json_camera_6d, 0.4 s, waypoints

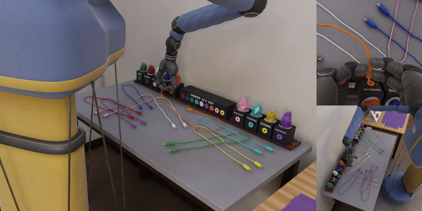R 36 -88 1769, -15 85 51, -76 -43 49, 3, tips 0 -13 158, 15 10 159, -15 15 159. Base. Camera 723, 2 -91 -41
{"arm": {"position": [0.036, -0.088, 1.769], "rotation": [-0.634, 0.313, -0.707, -0.759, -0.427, 0.492], "gripper": 0.003, "thumb": [0.000, -0.013, 0.158], "index": [0.015, 0.010, 0.159], "middle": [-0.015, 0.015, 0.159]}, "base": [0.000, 0.000, 0.000]}

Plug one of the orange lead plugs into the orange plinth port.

{"arm": {"position": [0.035, -0.065, 1.818], "rotation": [-0.727, 0.285, -0.624, -0.672, -0.484, 0.561], "gripper": 0.000, "thumb": [0.000, 0.008, 0.143], "index": [0.015, -0.008, 0.149], "middle": [-0.015, -0.003, 0.150]}, "base": [0.000, 0.000, 0.000]}
